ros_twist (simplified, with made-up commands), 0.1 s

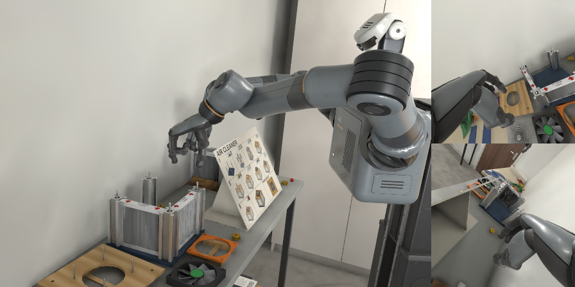R 536 -435 215, 7 -6 -100, 39 92 -3, 34, tips 17 21 124, 26 72 125, 6 72 125, -15 72 121. L 559 119 354, 0 -1 -100, -98 20 0, 31, tips 17 -13 124, 26 -79 125, 6 -43 74, -13 -40 67. Base. Camera 502 1084 697, -1 -96 -29, -100 0 6

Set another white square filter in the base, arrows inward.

right_twist: {linear: {x: -0.072, y: -0.209, z: -0.011}, angular: {x: 0.06, y: 0.09, z: -0.03}}
right_gripper: {position: 0.034}
right_thumb: {thumb_x: 0.000, thumb_y: 0.000, thumb_z: 0.000}
right_index: {index_x: 0.000, index_y: 0.000, index_z: 0.000}
right_middle: {middle_x: 0.000, middle_y: 0.000, middle_z: 0.000}
right_ring: {ring_x: 0.000, ring_y: 0.000, ring_z: 0.000}
left_twist: {linear: {x: 0.000, y: 0.000, z: 0.000}, angular: {x: 0.00, y: 0.00, z: 0.00}}
left_gripper: {position: 0.031}
left_thumb: {thumb_x: 0.000, thumb_y: 0.000, thumb_z: 0.000}
left_index: {index_x: 0.000, index_y: 0.000, index_z: 0.000}
left_middle: {middle_x: 0.000, middle_y: 0.000, middle_z: 0.000}
left_ring: {ring_x: 0.000, ring_y: 0.000, ring_z: 0.000}
cmd_vel: {linear: {x: 0.000, y: 0.000}, angular: {z: 0.00}}
